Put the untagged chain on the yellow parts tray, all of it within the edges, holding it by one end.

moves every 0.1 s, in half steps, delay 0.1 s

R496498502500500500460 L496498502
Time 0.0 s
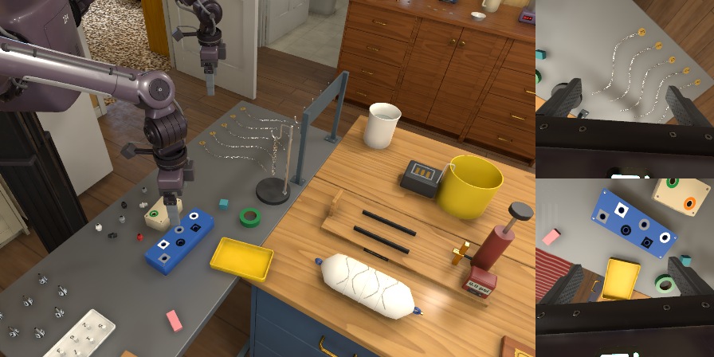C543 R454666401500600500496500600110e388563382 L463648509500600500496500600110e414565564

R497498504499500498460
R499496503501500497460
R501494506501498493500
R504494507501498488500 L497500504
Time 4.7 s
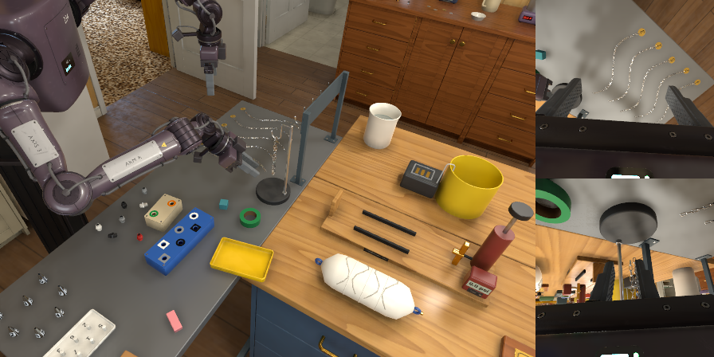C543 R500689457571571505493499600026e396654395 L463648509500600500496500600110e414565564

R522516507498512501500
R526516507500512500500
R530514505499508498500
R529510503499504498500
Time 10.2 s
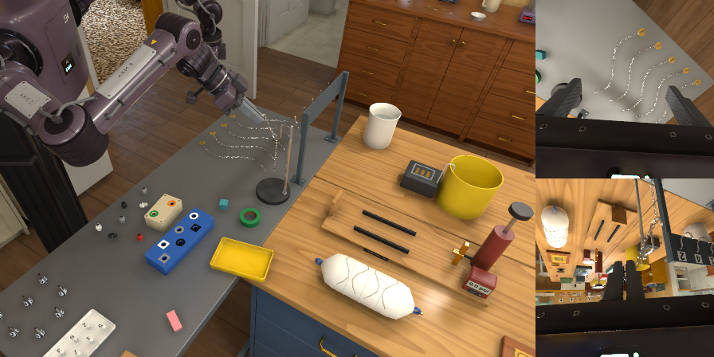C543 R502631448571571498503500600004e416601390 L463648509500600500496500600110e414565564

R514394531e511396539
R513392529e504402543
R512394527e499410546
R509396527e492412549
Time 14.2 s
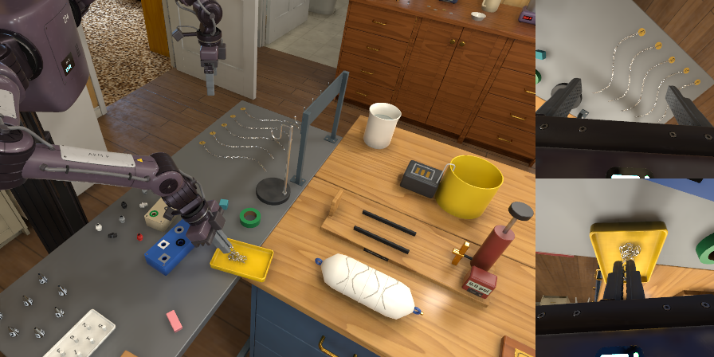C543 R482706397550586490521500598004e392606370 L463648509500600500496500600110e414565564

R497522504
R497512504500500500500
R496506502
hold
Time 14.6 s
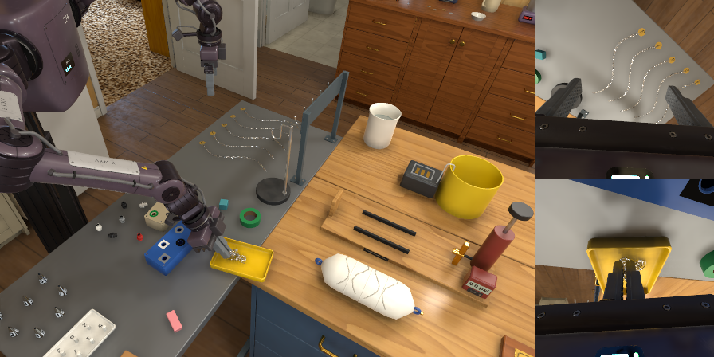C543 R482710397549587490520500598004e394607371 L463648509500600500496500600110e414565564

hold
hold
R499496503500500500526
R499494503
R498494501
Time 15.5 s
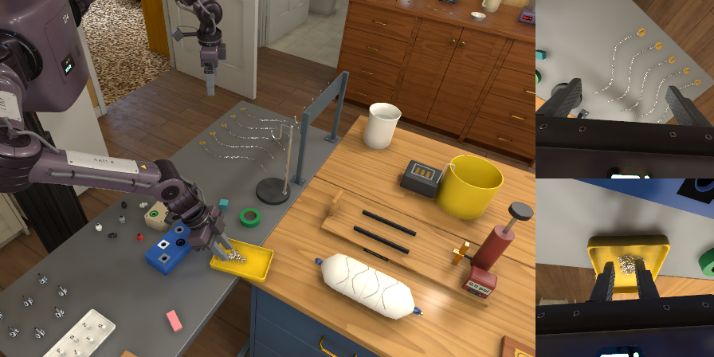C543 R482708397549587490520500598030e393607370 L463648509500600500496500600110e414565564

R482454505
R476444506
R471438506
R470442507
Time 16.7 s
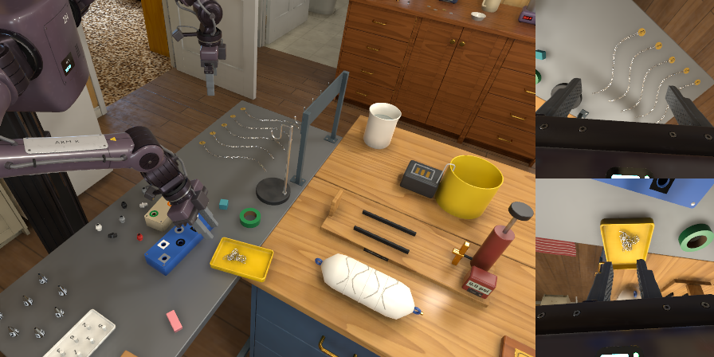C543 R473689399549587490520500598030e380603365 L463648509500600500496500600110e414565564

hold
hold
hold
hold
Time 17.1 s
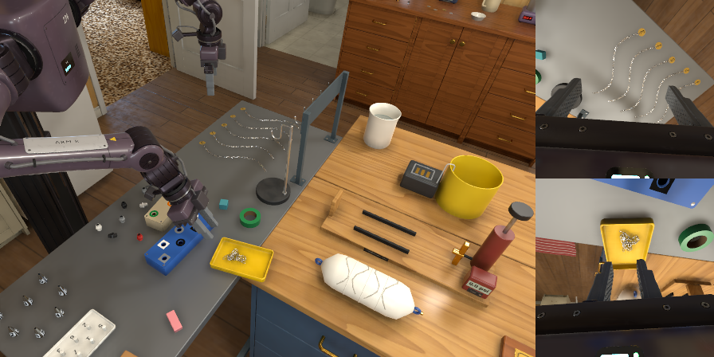C543 R473689399549587490520500598030e380603365 L463648509500600500496500600110e414565564

done
